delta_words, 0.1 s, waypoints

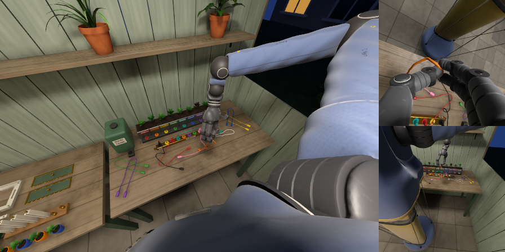R 106 555 392, -7 86 -50, -70 -40 -60, 0, tips 0 -9 176, 15 3 178, -15 7 178. Base. Camera 1735, 0 75 66, 100 0 0

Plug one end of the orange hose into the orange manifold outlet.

R right 36 up 5 away 17 tipright 1t500519490i500486493m500485493 B500500499
